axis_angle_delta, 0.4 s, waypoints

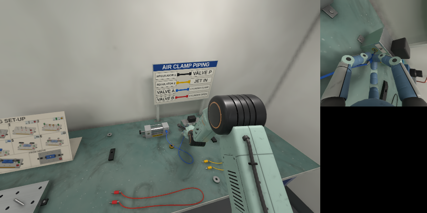R 636 -153 906, 81 -24 -54, 1 -91 41, 5, tips 0 -14 146, 4 2 142, -11 7 146. Base. Head -13 33. Camera 60 190 1528, 81 -19 -55, -23 -97 0

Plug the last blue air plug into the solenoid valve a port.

position: -0.6 0.3 5.7; rotation: -0.81 -0.13 0.57 15.8; gripper: 0.0; thumb: 0.1 0.6 -0.3; index: 0.0 0.0 0.0; middle: 0.4 -0.8 -0.4
base: 0.0 0.0 0.0
